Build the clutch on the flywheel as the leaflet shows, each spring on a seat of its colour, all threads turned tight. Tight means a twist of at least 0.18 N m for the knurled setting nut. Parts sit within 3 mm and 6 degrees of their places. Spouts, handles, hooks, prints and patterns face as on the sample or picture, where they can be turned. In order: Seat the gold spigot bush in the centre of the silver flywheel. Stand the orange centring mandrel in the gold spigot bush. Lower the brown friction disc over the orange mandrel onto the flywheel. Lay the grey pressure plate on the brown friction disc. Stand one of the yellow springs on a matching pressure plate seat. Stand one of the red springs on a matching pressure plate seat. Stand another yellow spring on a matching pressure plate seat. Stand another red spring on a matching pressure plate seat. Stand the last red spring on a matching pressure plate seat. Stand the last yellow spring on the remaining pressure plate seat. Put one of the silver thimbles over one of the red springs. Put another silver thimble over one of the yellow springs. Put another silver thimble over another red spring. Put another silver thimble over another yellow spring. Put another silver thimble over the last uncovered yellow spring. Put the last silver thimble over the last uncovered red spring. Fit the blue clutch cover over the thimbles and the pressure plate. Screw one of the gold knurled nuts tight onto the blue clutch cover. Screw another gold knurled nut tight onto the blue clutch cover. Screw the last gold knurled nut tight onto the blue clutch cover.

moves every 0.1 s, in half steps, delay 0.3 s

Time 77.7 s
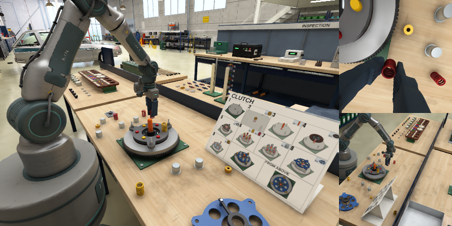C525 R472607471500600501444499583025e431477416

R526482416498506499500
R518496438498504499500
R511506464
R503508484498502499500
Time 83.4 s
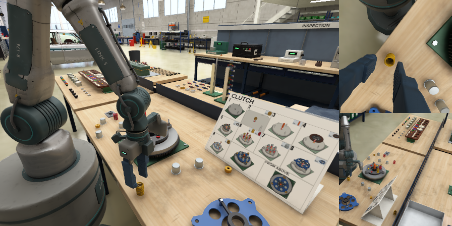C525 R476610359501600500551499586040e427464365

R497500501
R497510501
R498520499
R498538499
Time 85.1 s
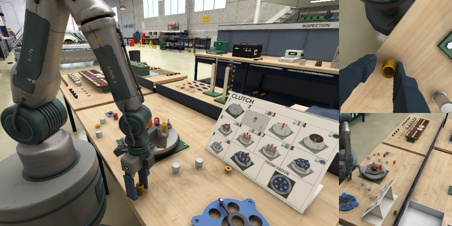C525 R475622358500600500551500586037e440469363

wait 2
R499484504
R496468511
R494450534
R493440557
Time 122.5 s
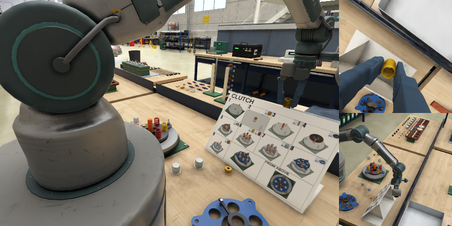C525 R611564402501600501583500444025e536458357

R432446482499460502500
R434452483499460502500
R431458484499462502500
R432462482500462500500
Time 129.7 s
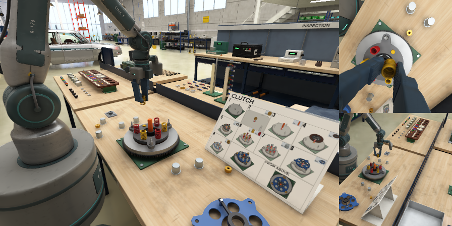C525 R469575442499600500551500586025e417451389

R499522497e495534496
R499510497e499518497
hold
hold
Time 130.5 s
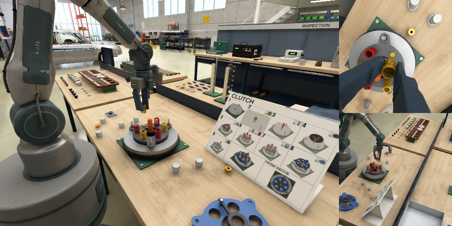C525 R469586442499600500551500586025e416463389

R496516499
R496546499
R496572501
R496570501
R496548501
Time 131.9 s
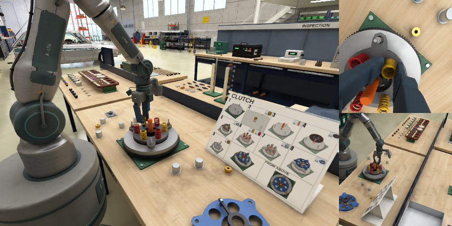C525 R468601442499600500551500586025e424466397

hold
hold
hold
R499498497500500500510
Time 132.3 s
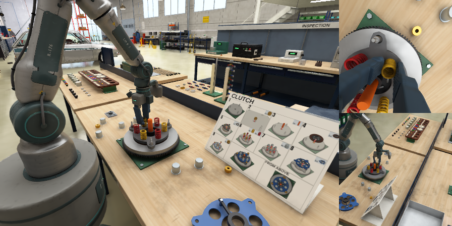C525 R468604442500600500551500586025e425467398

R499498497500500500509
hold
hold
hold
hold
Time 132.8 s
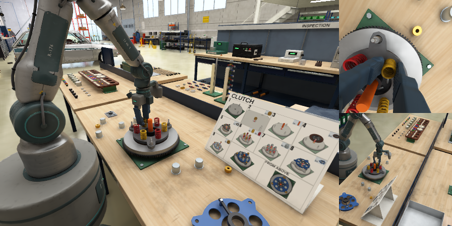C525 R468604442500600500551500586030e425467398

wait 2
R498496499
R500492500
R500480500
R501462496
R508438484500498500500
R520424467
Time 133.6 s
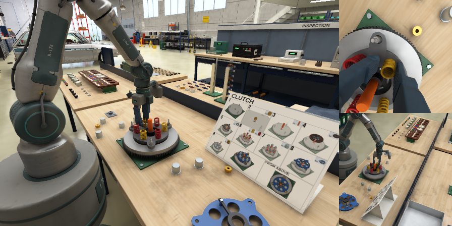C525 R468604442500600500551500586034e425467398

R538438441500496500500
R552464419500494500511
R559488406500494500500
R559500404500494500500
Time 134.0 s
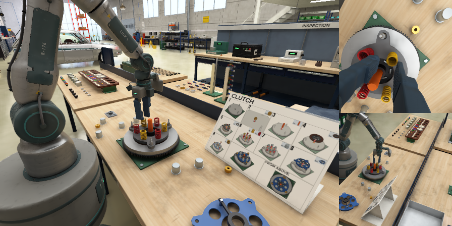C525 R470593440500600500550500586034e420464391

R559510404498494499500
R561516405498494499500
R561524405498494499500
R559530406498494499500
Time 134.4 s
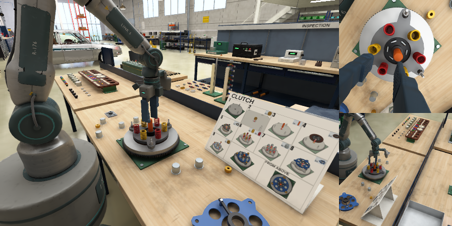C525 R482589422500600501547499589045e420463384

R555540409498494499500
R553548415499494497500
R548562424
R540568436496496499500
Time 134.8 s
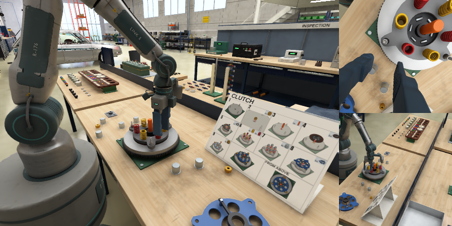C525 R494593403499600501543499590045e429465380

R525562460
R510546482
R500524494499500497500
hold
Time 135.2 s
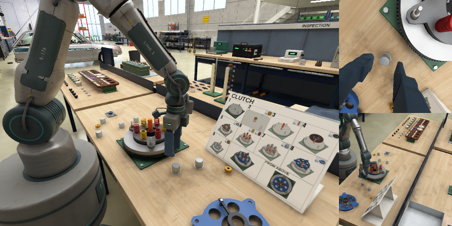C525 R504605387499600501540499592045e442470377

hold
R499498502
hold
hold
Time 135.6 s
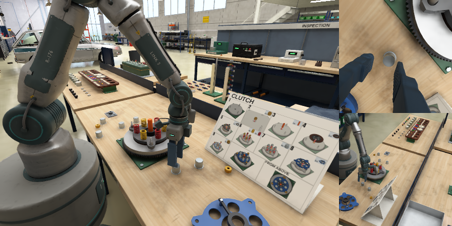C525 R506612385500600500539500592045e447473376

R497500501
R499500504
hold
hold
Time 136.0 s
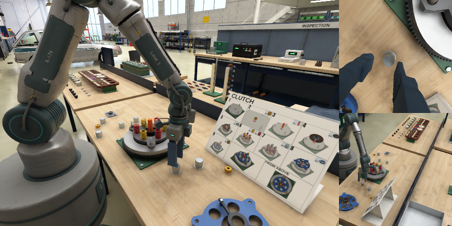C525 R506612385500600500539500592045e447473376

hold
R496506499
R496518499
R496536499
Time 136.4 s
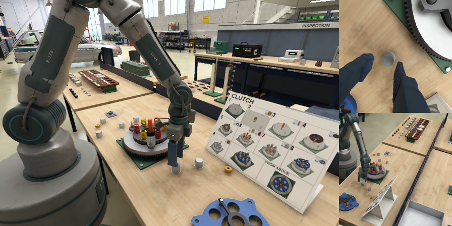C525 R506612385500600500539500592045e448473377

R498544499
R498540499
R498526499
R496512499
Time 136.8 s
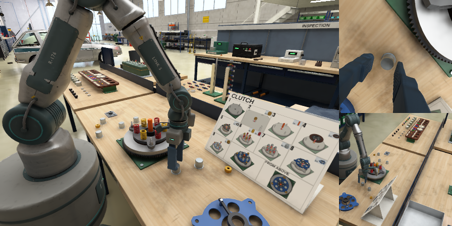C525 R506617385500600500539500592045e451475377

R497504497
hold
hold
R499498502500500500460
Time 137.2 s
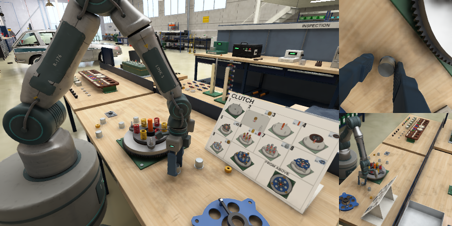C525 R506623385500600500539500592045e455478378

R497498501500500500460
R497498501500500500460
R498496499500500500460
R498496499500500500490
R498498499501500498490
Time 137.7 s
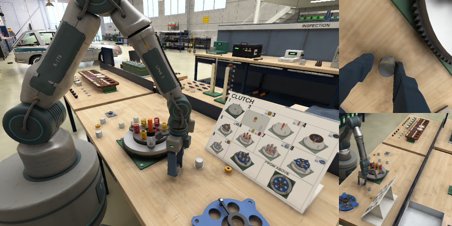C525 R506623385500600500539500592043e456478378

R497498501501500498490
hold
hold
hold
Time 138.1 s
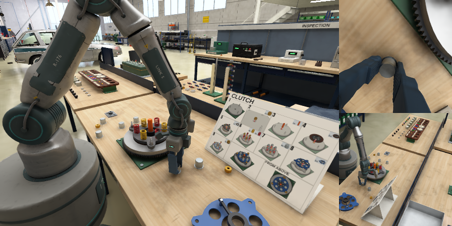C525 R506623385500600500539500592030e455478377

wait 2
R497480501
R495460507
R485434524
R475418542
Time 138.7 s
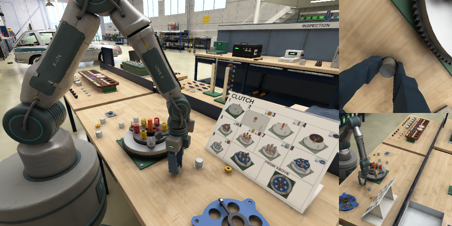C525 R506623385500600501539499592030e455478377

R464412559
R458418570
R454426577
R452434581
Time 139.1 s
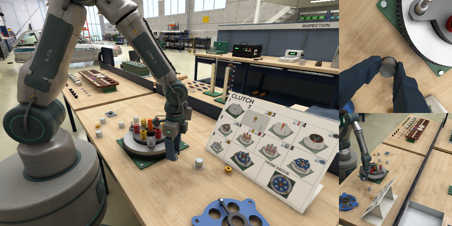C525 R503611389501600500539499592030e445472378

R450448586
R451464585
R463492561
R480514533
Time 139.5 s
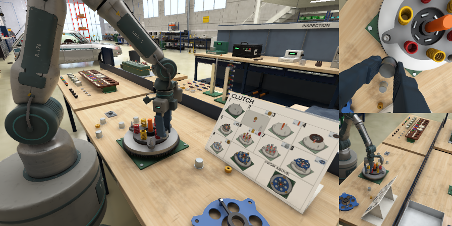C525 R493594407501600500539500592030e430465381

R494518511504500501500
R497506501
hold
hold
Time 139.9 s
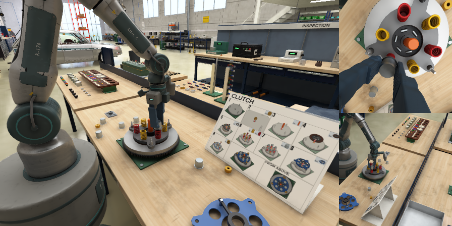C525 R487594418501600500539500592030e425464385

hold
hold
hold
R499498497
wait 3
R498504499
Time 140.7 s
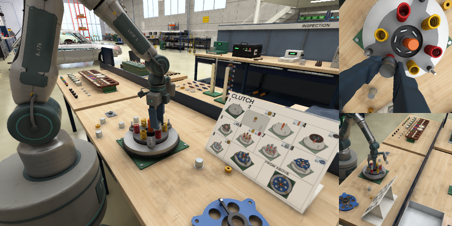C525 R487594418500600501539499592030e426464385

R498510499
R498512499
R499508497
R497504497
hold
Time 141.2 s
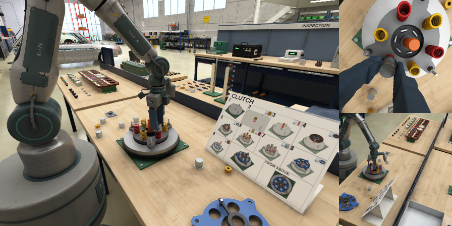C525 R487596418500600501539499592030e427465385

R498498499
hold
R500498500
R498510499
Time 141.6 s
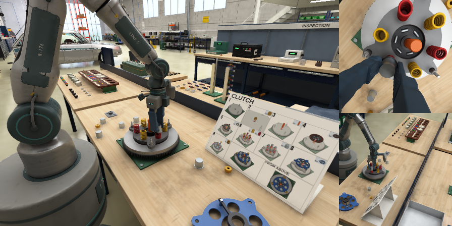C525 R487597418500600501539499592030e427465386

R499522497
R499526497
R501522498
R498512499
hold
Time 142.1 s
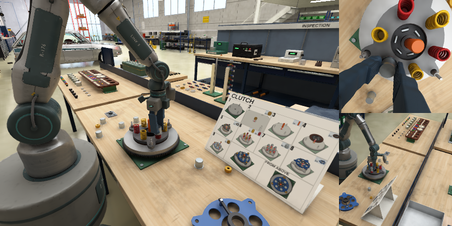C525 R487600417500600501539499592030e429466386

hold
hold
R498500499500500500510
R498500499500500500509
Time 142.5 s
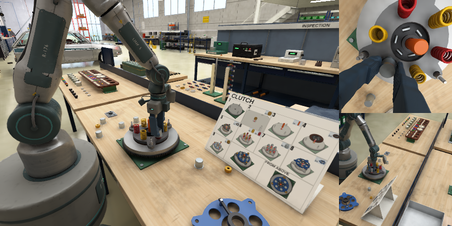C525 R487603418500600501539499592030e431467388

hold
hold
hold
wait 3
R500496500
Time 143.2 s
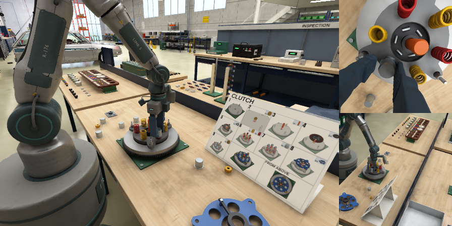C525 R487603418500600501539499592039e432467388

R501492503
R499480502
R497464501
R489440507
R479424518
R456436540
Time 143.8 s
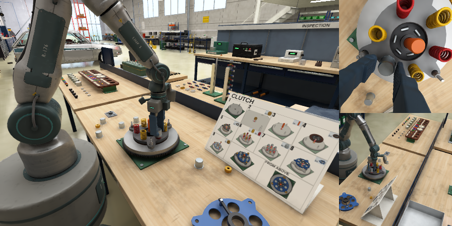C525 R487601418500600501539499592039e431466387

R436464560500500500506
R423490573
R421506574
R421516574
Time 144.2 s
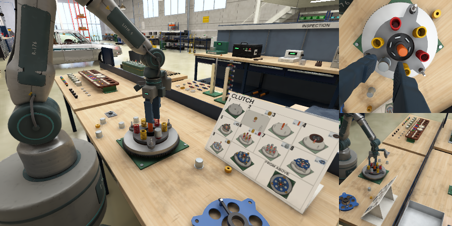C525 R483589422501600501539499592039e420463384

R423522573
R424528571
R425532569
R425536569
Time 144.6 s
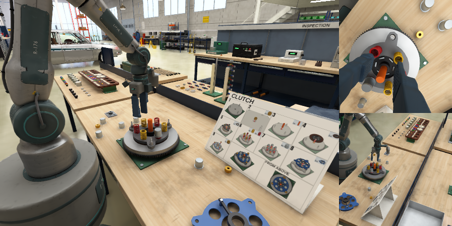C525 R465590439501600500539499592045e415462387

R427538570501500503500
R427542568
R428546566
R431548563
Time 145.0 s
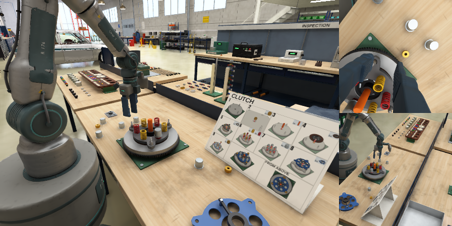C525 R450596454501600500539499592045e414464396

R440550557
R456544540
R474532520
R489516507
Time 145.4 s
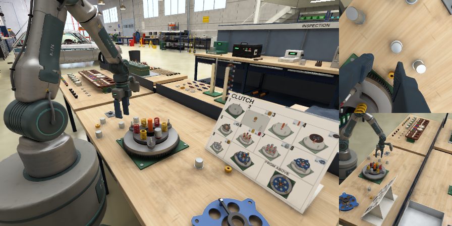C525 R436606467500600500539500592045e413468409

hold
hold
R499498497
R499500497
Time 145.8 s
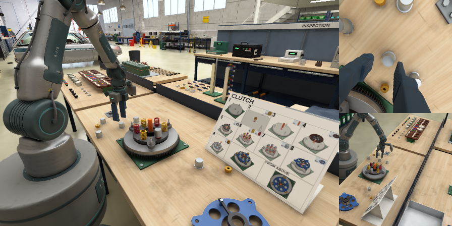C525 R431612472500600500539500592045e413472417

R499508497
R498518495
R498534495
R499544496
R499540497
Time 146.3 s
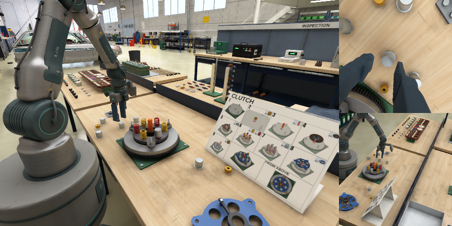C525 R431612472500600501539499592045e413472417

R499526497500500500500
R497512497
R499504497
hold
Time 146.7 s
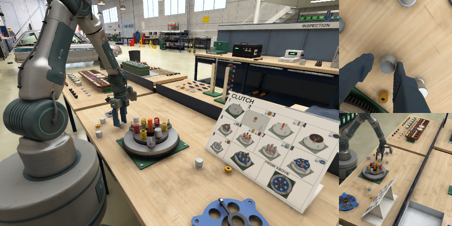C525 R431621471500600500539500592045e415476423

hold
R499496497500500500460
R499496497500500500460
R499498497500500500460
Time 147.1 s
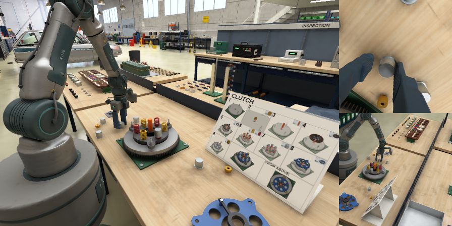C525 R431623471500600500539500592045e416477424

R499498497500500500460
R499498497500500500470
hold
hold
hold
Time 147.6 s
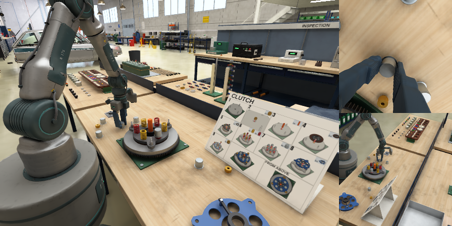C525 R431623471500600500539500592030e416477424

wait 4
R501484496
R505466491
R523446478
R541434463
R556428454
R562430450
